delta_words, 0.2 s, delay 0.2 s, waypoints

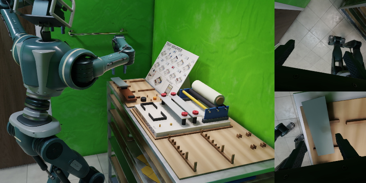R -102 548 1689, 0 100 -1, 91 0 42, 67. L -507 312 1796, 0 100 0, 75 0 -66, 110. Base. Camera 640, 1 37 93, 100 -3 0

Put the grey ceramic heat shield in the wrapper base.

R down 45 cw 1 L right 0 B500500500
